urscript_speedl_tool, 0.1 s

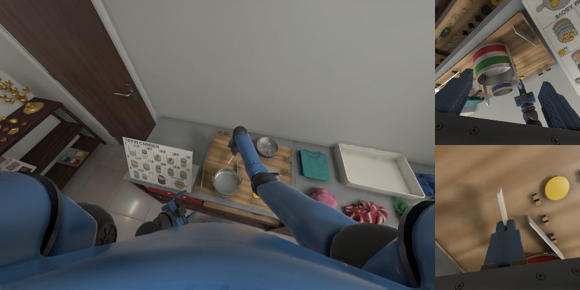R 115 841 486, -3 100 2, 84 3 -54, 2. L -134 698 142, 36 74 57, -47 -38 80, 94. Base. Camera 940, 0 84 55, 100 0 0

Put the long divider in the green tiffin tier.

speedl(in_tool([-0.009, -0.035, -0.091, 0.10, 0.05, 0.72]), a=5) # right
rq_move(255) # right
speedl(in_tool([0.000, 0.000, 0.000, 0.00, 0.00, 0.00]), a=5) # left
rq_move(0) # left
set_base([0.000, 0.000, 0.00])
